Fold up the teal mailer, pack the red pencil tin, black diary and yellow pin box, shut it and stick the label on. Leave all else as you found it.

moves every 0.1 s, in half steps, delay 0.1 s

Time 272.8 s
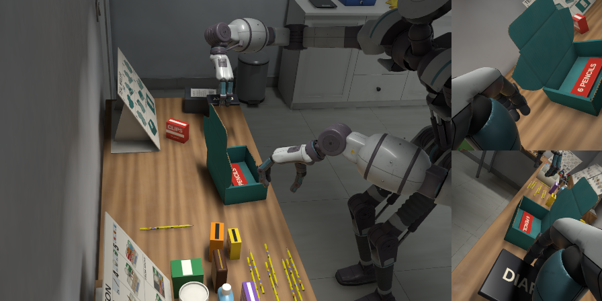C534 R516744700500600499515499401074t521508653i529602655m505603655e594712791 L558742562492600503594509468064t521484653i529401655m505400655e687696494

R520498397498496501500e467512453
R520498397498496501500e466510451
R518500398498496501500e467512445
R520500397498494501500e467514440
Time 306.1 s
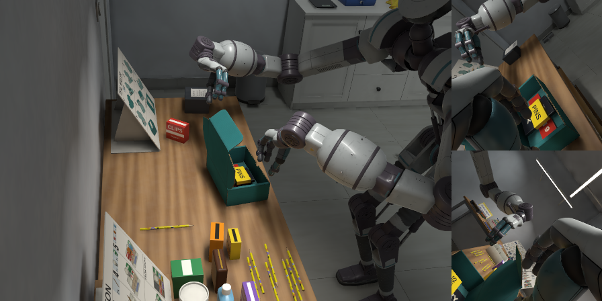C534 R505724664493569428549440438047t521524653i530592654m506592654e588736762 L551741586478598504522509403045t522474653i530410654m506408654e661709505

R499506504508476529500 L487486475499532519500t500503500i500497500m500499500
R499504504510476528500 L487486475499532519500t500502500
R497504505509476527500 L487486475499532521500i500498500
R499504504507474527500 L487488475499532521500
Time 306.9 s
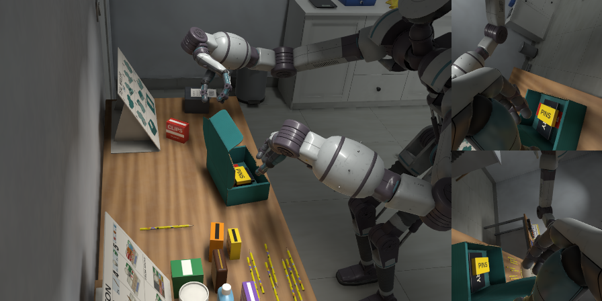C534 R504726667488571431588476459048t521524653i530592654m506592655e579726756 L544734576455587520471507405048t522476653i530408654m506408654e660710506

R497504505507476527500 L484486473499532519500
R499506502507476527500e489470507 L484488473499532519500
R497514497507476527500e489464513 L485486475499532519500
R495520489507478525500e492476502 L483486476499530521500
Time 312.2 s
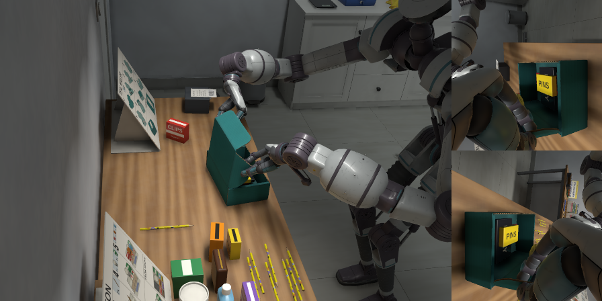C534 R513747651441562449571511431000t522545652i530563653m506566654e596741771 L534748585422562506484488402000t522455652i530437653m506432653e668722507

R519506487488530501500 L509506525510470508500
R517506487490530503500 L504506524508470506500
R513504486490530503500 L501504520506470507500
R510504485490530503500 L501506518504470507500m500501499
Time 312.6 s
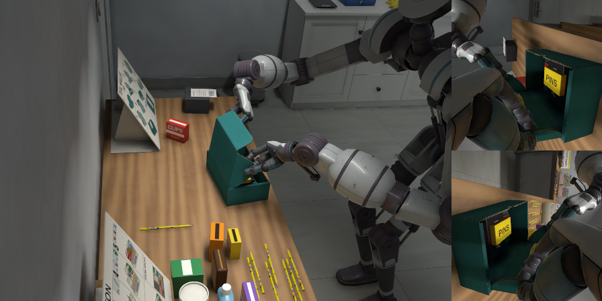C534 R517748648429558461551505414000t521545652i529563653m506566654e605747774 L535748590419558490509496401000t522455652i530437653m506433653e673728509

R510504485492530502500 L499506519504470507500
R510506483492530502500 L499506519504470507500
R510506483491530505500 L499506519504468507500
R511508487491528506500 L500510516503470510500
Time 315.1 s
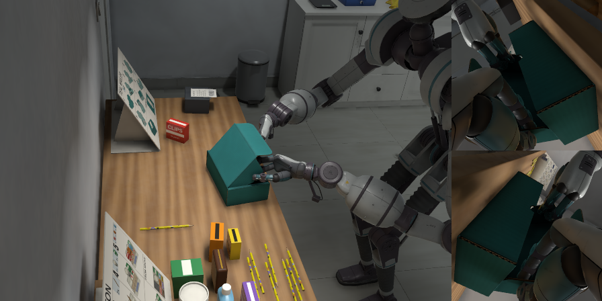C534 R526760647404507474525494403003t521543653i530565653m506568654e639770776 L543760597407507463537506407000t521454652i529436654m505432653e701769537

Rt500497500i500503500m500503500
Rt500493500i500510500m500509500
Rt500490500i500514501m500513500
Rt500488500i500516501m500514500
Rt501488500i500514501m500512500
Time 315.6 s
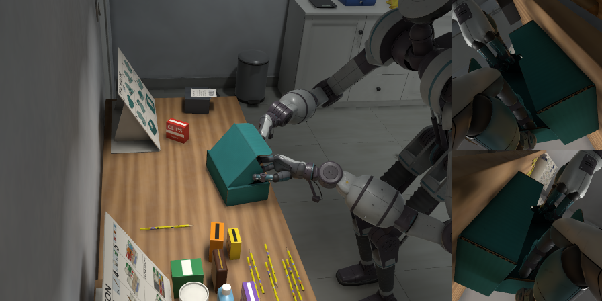C534 R526760647404507474525494403022t521535653i530576654m506578654e639770775 L543760597407507463537506407000t521454652i529436654m505432653e701769537

Rt501488500i500513500m500511500
Rt500488500i500512500m500511500 Lm501500500
Rt500488500i500511500m500511500
Rt500488500i500511500m500511500
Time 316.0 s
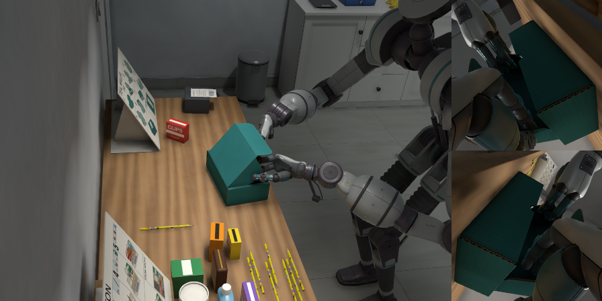C534 R526760647404507474525494403055t521519653i530595654m506595654e639770775 L543760597407507463537506407000t521454652i529436654m506432653e701769537

Ri500508500m500509500
Rt500496500i500505500
Rt500500501
hold
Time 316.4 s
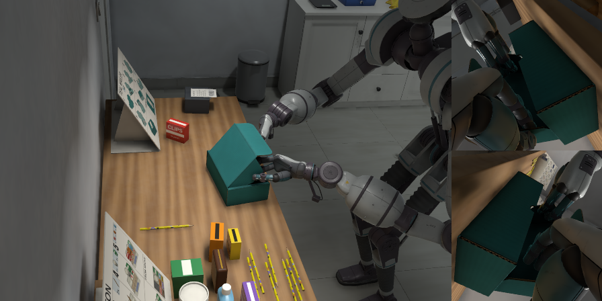C534 R526760647404507474525494403071t521511653i530603654m506603654e639770775 L543760597407507463537506407000t521454652i529436654m506432653e701769537

hold
Rt500501500
hold
R502500501
R522498506
R545498515
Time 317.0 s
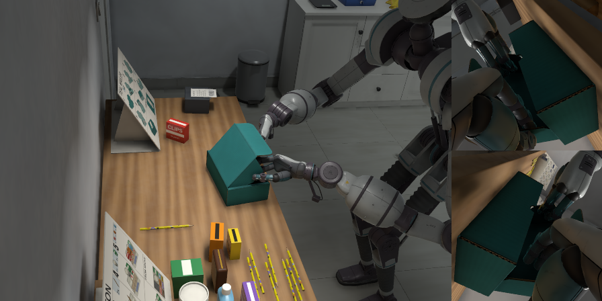C534 R527760647404507474525494403070t521513653i530603654m506603654e639770776 L543760597407507463537506407000t521454652i529436654m506432653e701769537

R559498519
R558494524500502500500
R541488543497508490500
R520482565497514480500
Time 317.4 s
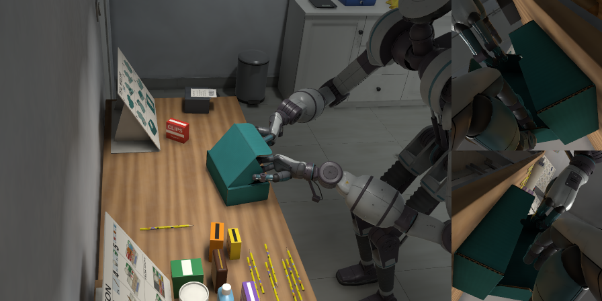C534 R538759651404507475525494403070t521513653i530603654m506603654e649771780 L543760597407507463537506407000t521454652i529436654m506432653e701769537

R500474577495518474500e540502512 Li500513494
R489472575494520471500
R484472556494522469500
R482470534494524469500
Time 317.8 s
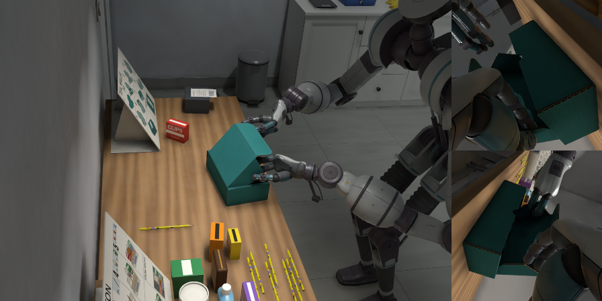C534 R539754668405527487510487401070t521513653i530603654m506604654e658772782 L543759597407507463537506407000t522454652i531437654m506432653e701769537

R483470513494524469500
R483468498496522468500 Lm499499500
R480466489496522468500
R479466485494522469500
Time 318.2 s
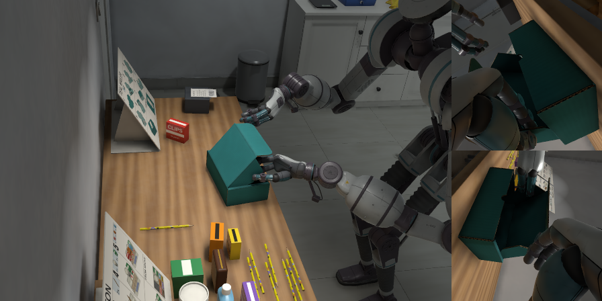C534 R536748671412548500490483402070t521513653i530603654m506604654e649778767 L543759597407507463537506407000t522454652i531436654m506432653e701769537

R481466484494522469500 Li498512495m501503499
R481466484494522469500
R481466484493522467500
R481468484495522466500
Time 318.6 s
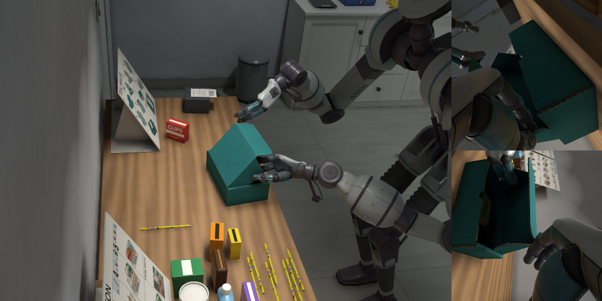C534 R533743669424565509473482405070t521513653i530603654m506604654e637780754 L543760597407507463537506407000t521454652i529436654m506433653e701769538

R481468484496522468500e420484418 Li500513494
R481470484494520469500e424480419
R482472480494520469500
R484474477496522468500
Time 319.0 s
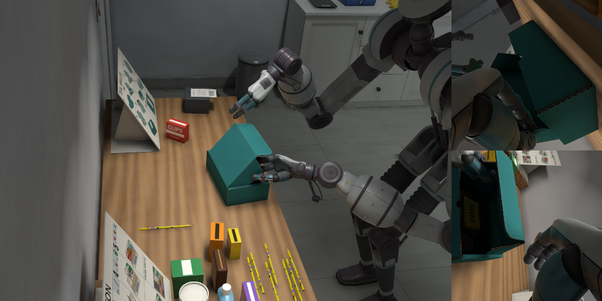C534 R530736666447583517453488413070t521513653i530603654m506604654e616775733 L543760597407507463537506407000t521454652i529436654m507433653e701769537

R486476471496522470500
R490480463494520471500e438460446
R493484458494520469500e435450474
R492488456494520469500e433444491 L499502498
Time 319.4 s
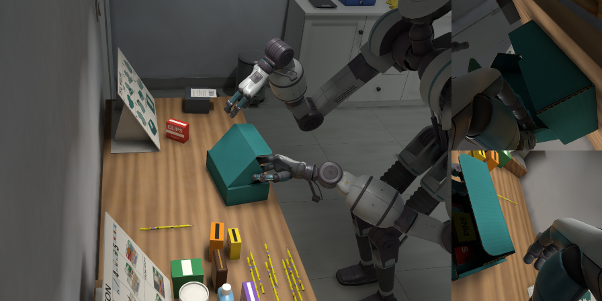C534 R529732660467592520440496420070t521513653i530603654m506604654e606770722 L543760597407507463537506407000t521454652i529436654m507433653e701769537

R495492450494520469500e440444491
R499496442494520469500e446448485
R502496437494520471500e452450482
R502500437492520471500e459454478
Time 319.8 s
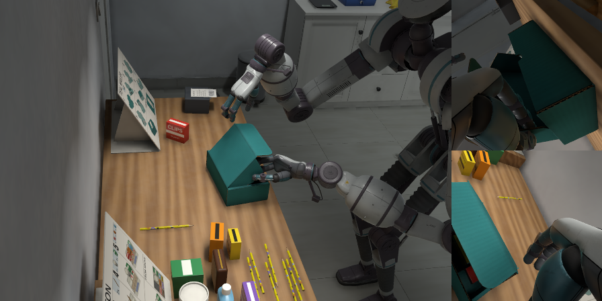C534 R529731649493598519429509431070t521513653i530603654m506604654e592757720 L543760597407507463537506407000t521454652i529436654m507433653e701769537

R502500437492520469500e463456477
R502502437492520469500e464456481
R504508439493518473500e471464485
R507516440494516479500e481472491
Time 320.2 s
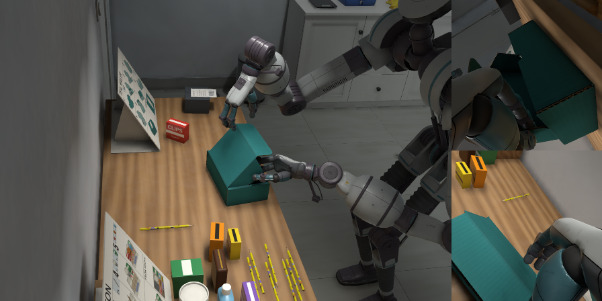C534 R531731636519597515422524442070t521513653i530603654m506604654e584747715 L543760597407507463537506407000t521454652i529436654m507433653e701769537

R510524452496510486500e488482503
R512528466e493488519
R512532476e495494526
R511530478e497494526
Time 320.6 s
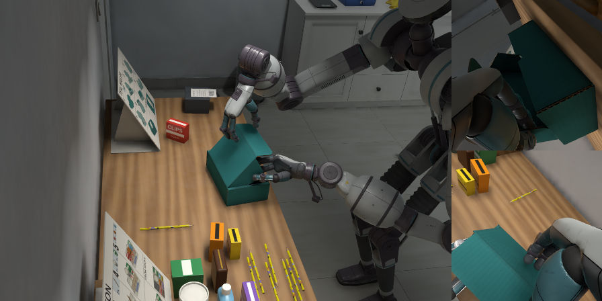C534 R534736624530595511421532447070t521513653i530603654m506604654e579741716 L543760597407507463537506407000t521454652i529436654m507433653e701769537

R507520486e498496517
hold
hold
hold
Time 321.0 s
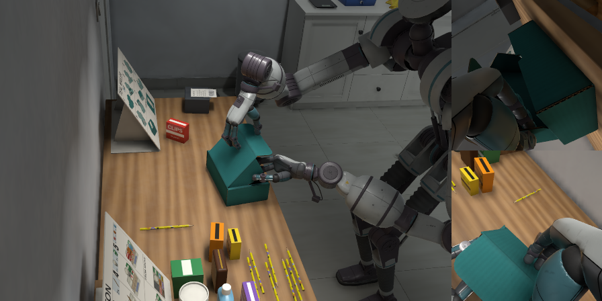C534 R535740622530595511421531447070t521513653i530603654m506604654e579740718 L543760597407507463537506407000t521454652i529436654m507433653e701769537

R500500500 Lt502493498i500507497m500501499
Lt500499500i500500501m500501500
Lt500501500i500499500m500499500
Lm500499500
Lt500501500i500500499m500499500
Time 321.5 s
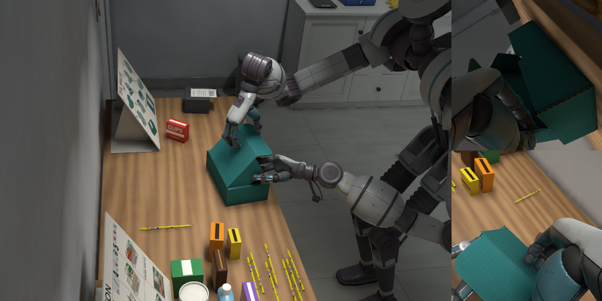C534 R535740622530595510421531447070t521513653i530603654m506604654e579741718 L543760597407507463537506407001t521455653i529435655m506432653e701769537

Li500499500m500498500
Lt501505500i500495500m500495500
Lt501510500i500486500m500491501
Lt501512500i500483500m500488501
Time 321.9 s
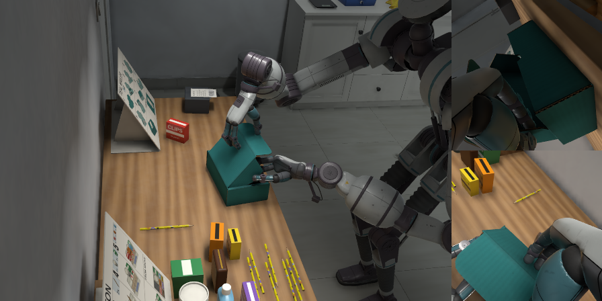C534 R535740622530595510421531447070t521513653i530603654m506604654e579741718 L543760597407507463537506407005t521457653i529433654m506430653e701769537

Lt500513500i501485500m500487501
Lt500512500i501488500m499487500
Lt500511500i501490500m499489500
Lt500506500
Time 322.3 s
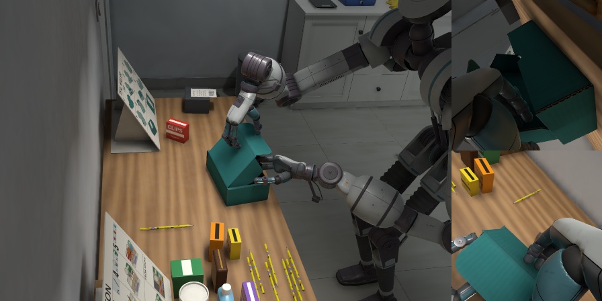C534 R535740622530595510421531447070t521513653i530603654m506604654e579741718 L543760597407507463537506407037t521472653i530414654m506414654e701769537

hold
hold
Lm500499500
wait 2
Ri500500501 L512500505
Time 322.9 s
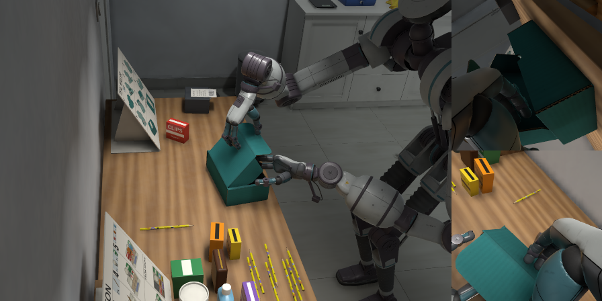C534 R535740622530595510421531447070t521513653i530603654m506604654e579741718 L543760597407507463537506407050t521478653i530407654m505407654e701769537

L534498512
L555496518
L563494520
L565490501502500493500
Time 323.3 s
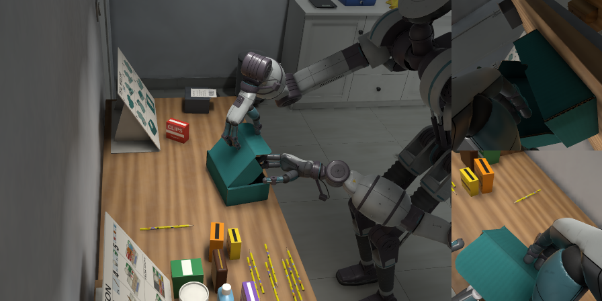C534 R535740622530595510421531447070t521513653i530604655m506604654e579741718 L551759600407507463537506407050t521478653i530407654m505407654e707770538

L560480467506500484500
Ri500499499 L549472437510502475500
R499502498500500500500 L537472424511502470500
L518474427512502466500e488370393
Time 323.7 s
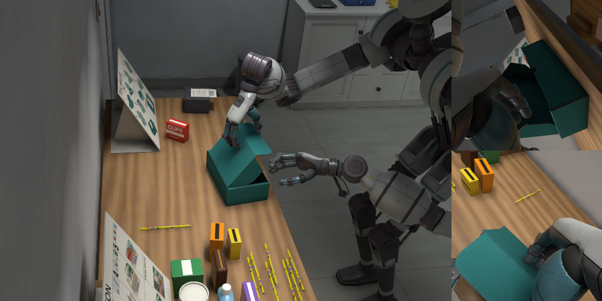C534 R535740622530595510421531447070t521513653i530604655m506604654e579741718 L563756591409521465537505407051t521478653i530407654m505407654e715758525

Ri500499500 L493478442513502463500
L471482454513500463500e440404437
L457488462513500463500e431444467
L449490470515500463500e426470485
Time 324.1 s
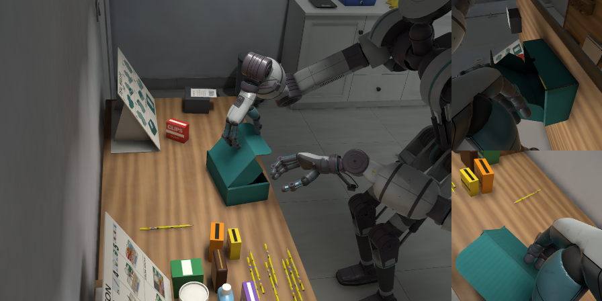C534 R535740622530595510421530447070t521513653i530604654m506604654e579741718 L561753580418547468538503407051t521478653i530407654m505407654e708733507

L445490473515502463500e418472489
Ri500499500 L446488475513502463500
L446492475513502463500
L446492475513500463500
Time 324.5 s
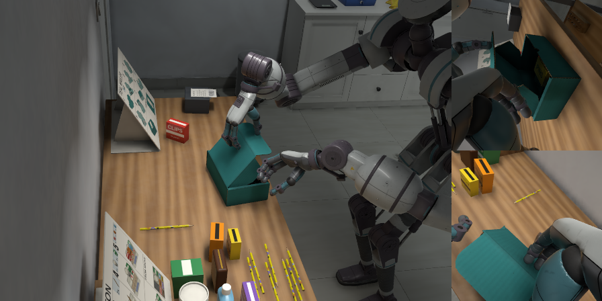C534 R535740622530595510421530447070t521513653i530603654m506604654e579741718 L551753575433570475537502407051t521478653i530407654m505407654e692727504

L446494475515500463500
L444494478515502463500
L443494482513502463500
L444496490513500463500
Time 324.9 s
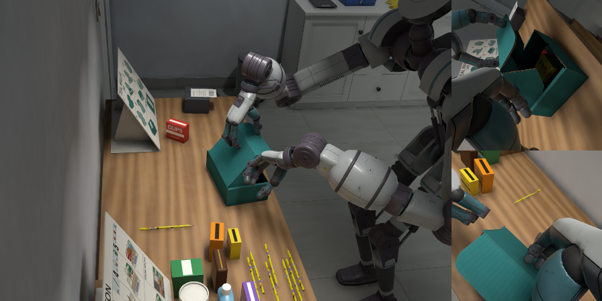C534 R535740622530595510421530447070t521513653i530603654m506604654e579741718 L538752569458589485536501407051t521478653i530407654m505407654e668725509

L442500499513500463500
L439504512511502464500
L436506525511502464500
L434508540511500464500
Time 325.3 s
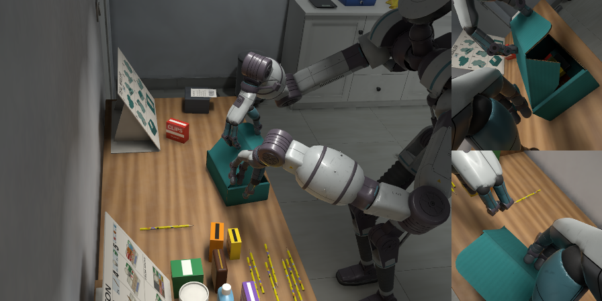C534 R535740622530595510421530447070t521513653i530603654m506604654e579741718 L526753572484599494535500406051t521478653i530407654m505407654e645725519

R501500502 L433510553512500466500
L432516564512500466500
L431518568512500466500
L439524572508500469500
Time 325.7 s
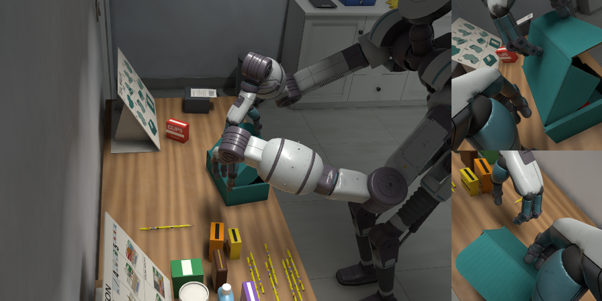C534 R535740622530595510421530447070t521513653i530603654m506604654e579741718 L515756583507600503534500406051t521478653i530407654m505407654e626722533

L450534576506500478500e421478590
L463546576503500487500
L476552573501500496500
L487554568
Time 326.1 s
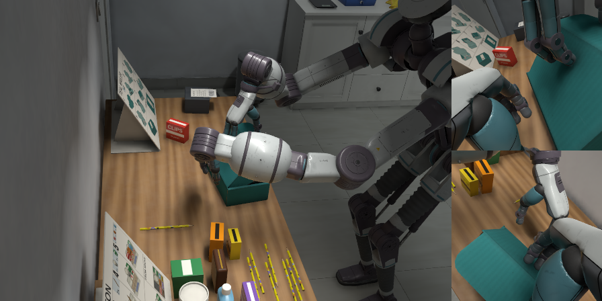C534 R535740622530595510421530447070t521513653i530603654m506604654e579741718 L505763600524597508534499406051t521478653i530407654m505407654e608718553

L493550560
Ri500498500 L503542551
L517532531
L520518513
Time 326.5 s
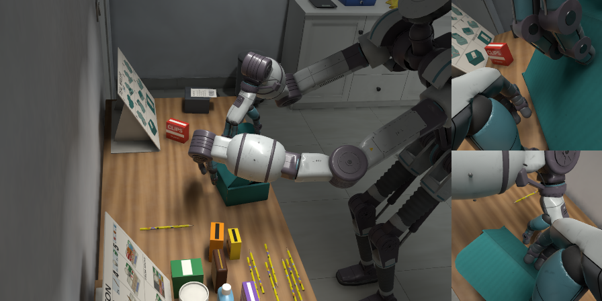C534 R535740622530595510421530447070t521513653i530603654m506604654e579741718 L505773612523597507534499406051t521478653i530407654m505407654e606723561

L513508503500500500500
hold
Ri500500501
Ri500501500 Lt500500501i500500501
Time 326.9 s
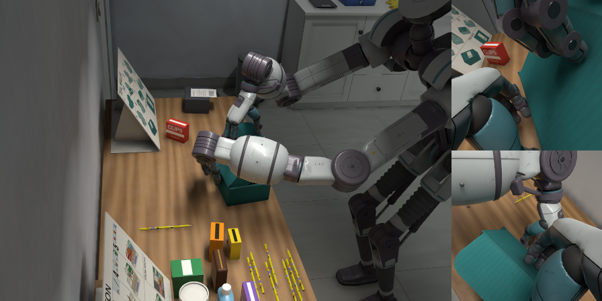C534 R535740622530595510421531447070t521513653i530602654m506604654e579741718 L507775613523597507534499406051t521478653i530407654m505407654e608726560

L500500500
R502502499
R509508502496500509500i500501500e501500529
R518514504493502519500e504500555
R522518506492502523500e513510557
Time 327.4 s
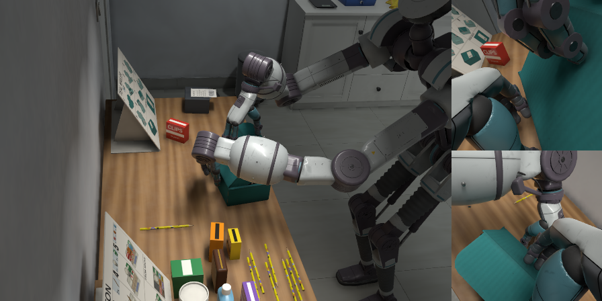C534 R535740622527596509420528447070t521513653i530603654m506604654e579741720 L507775613523597507534499406051t521478654i530407655m505407654e608726560

R524522506492500523500
R522526506492500525500 Li500500499
R518526506492500525500
R513528503493500527500i500499500
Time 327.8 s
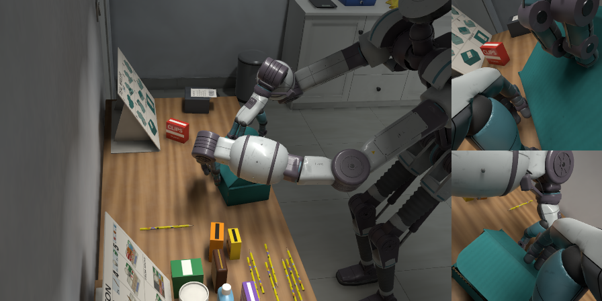C534 R539744623510599503416510446070t521513653i530604655m506604654e583745731 L507775613523597507534499406051t521478654i530407655m505407654e608726560

R509530502491500527500
R504530501491500527500e541542528
R500530500492500525500t501500499e541542522
R498530499493500520500
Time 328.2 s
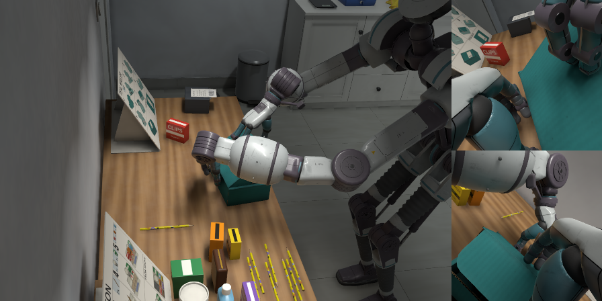C534 R540749623490599497416489447070t521513653i530603655m506604654e590752739 L507775613523597507534499406051t521478654i530407654m505407654e608726560

R493528498496500516500 Li500499501
R489528497497500511500t501500500
R486528495498500507500
R491526496498500507500t500501501
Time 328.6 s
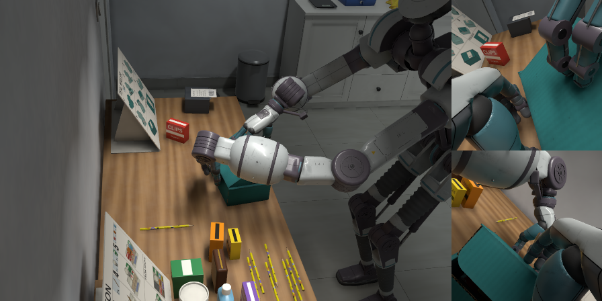C534 R538755623477597493418477447071t522512652i530603655m506604654e596757742 L507775613523597507534499406051t521478654i530407655m505407654e608726560

R499528498497500511500t500502501
R507530504495500514500
R514526505495500514500
R511518503t500504500
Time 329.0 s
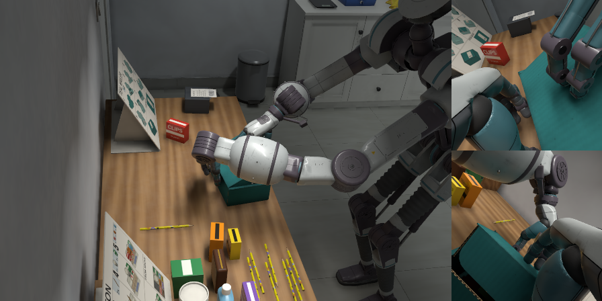C534 R538760623470595491420469448073t522511653i530604654m506604654e602761746 L507775613523597507534499406051t521478654i530406655m505407654e608726560

R502510501499500504500t499502500 Li500501499
Rt500505500i500495500m500499500
Rt500507500i500494500m500498500
R500506500501498498500
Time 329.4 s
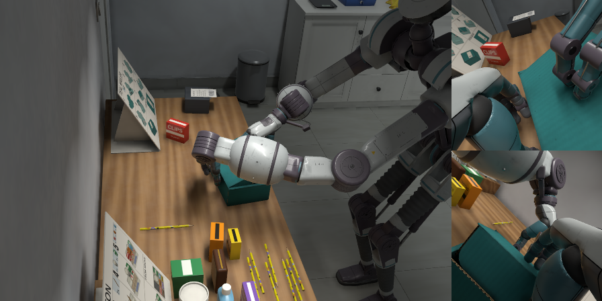C534 R539761623467594490421467448073t522511653i530606654m506603654e603762747 L507775613523597507534499406051t521478654i530407654m505407654e608726560

R503504497505500486500
R507504496508500475500
R507506496508500469500t499504500
R506508498510500468500e470480473
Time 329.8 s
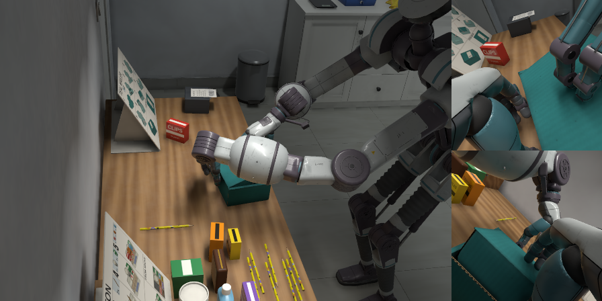C534 R540761623478597493418478448069t522515653i529605654m505603654e599760742 L507775613523597507534499406050t521478654i530407654m505407654e608726560

R504510499510500468500t499503500i500495500m501497500e469478471
R499510498510498466500t500502500
R498514499512498466500t500501500i500497500
R496514499510500468500t500496500i501501500m500501500
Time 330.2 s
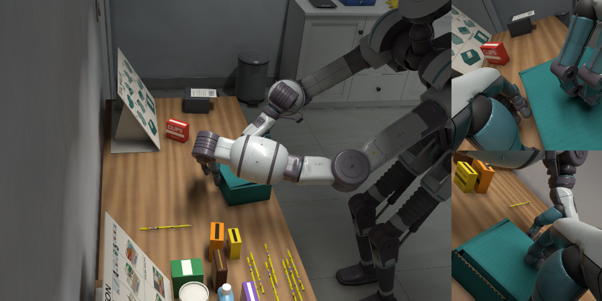C534 R541763623501600500416501446064t522518653i529602654m506601654e593756736 L507775613523597507534499406050t521478654i530407654m505407654e608726560

R498510499507500480500t500495500m500503500
Ri501502500
Ri501502500m499503501
hold
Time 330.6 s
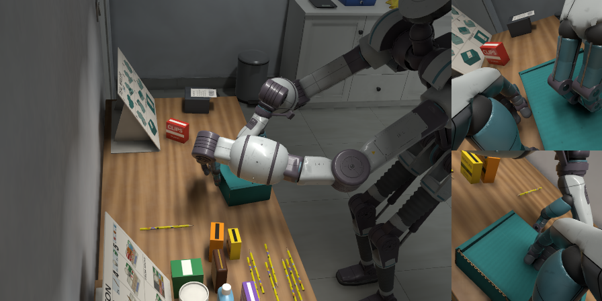C534 R541764623513599504416513447068t521514653i529603654m506602654e592754733 L507775613523597507534499406050t521478654i530407654m505407654e608726560

R500506500t500502500i500498500m500500501 L496498499t500497499m500501500
R500490500t500506500i500494500m500496501 L484490496t500494499i500504500m500505500
R498470501t500509500i500491500m500492501 L473476491500502500500t500491500i500507501m500508501
R498454501t500511500i500489500m500489500 L478450487t500490500i500510500m500510500
